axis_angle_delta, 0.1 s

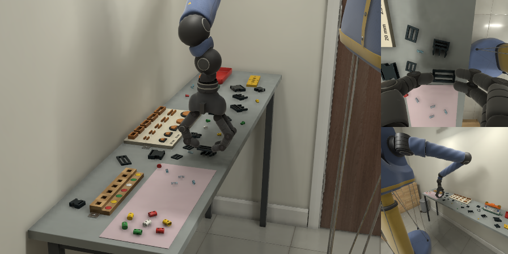R 490 -292 45, 0 0 -100, -92 39 0, 42, tips 0 -35 159, 15 30 160, -15 30 160. Base. Camera 648 1337 722, -6 -93 -35, -100 6 1

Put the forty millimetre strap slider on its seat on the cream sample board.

position: 0.2 -0.3 0.7; rotation: 0.06 0.05 -1.00 1.0; gripper: 2.8; thumb: 0.0 0.7 -0.3; index: 0.0 -0.6 -0.2; middle: 0.0 -0.6 -0.2
base: 0.0 0.0 0.0
